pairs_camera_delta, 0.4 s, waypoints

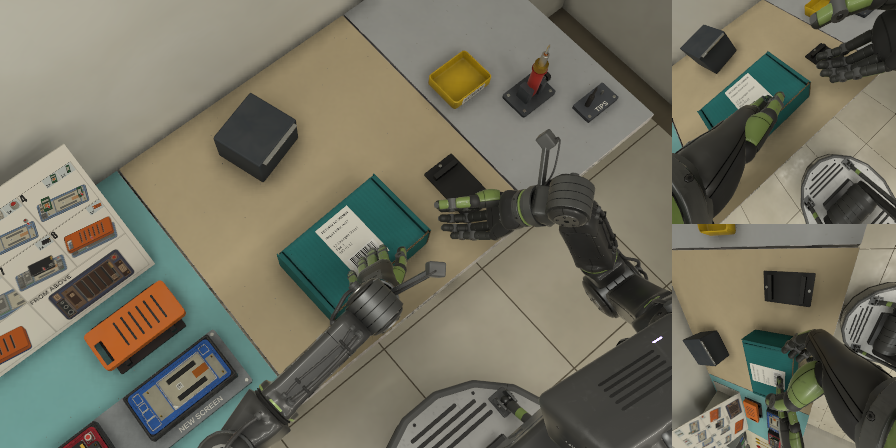R 184 -26 1301, -98 5 21, 21 12 97, 70, tips 15 4 124, 21 90 125, 4 89 125, -13 89 122, -27 91 108. L 113 129 1305, 41 48 77, 33 71 -62, 29, tips 56 -104 74, 27 -143 97, 7 -152 103, -15 -144 98, -40 -122 85. Base. Camera 1360, -2 -36 -93

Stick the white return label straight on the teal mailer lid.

R: position x=+42 y=-49 z=-7 rotation rx=+10.8 ry=-3.3 rz=-6.1 grip=+1 thumb thumb_x=+0 thumb_y=+0 thumb_z=+0 index index_x=+0 index_y=+0 index_z=+0 middle middle_x=+0 middle_y=+0 middle_z=+0 ring ring_x=+0 ring_y=+0 ring_z=+0 little little_x=+0 little_y=+0 little_z=+0 | L: position x=-46 y=-27 z=+15 rotation rx=-2.1 ry=+0.8 rz=-0.7 grip=-2 thumb thumb_x=+0 thumb_y=+0 thumb_z=+0 index index_x=+0 index_y=+0 index_z=+0 middle middle_x=-4 middle_y=+6 middle_z=+6 ring ring_x=-3 ring_y=+4 ring_z=+4 little little_x=+1 little_y=+1 little_z=+1 | base forward=+0 left=+0 turn_left=+0.0
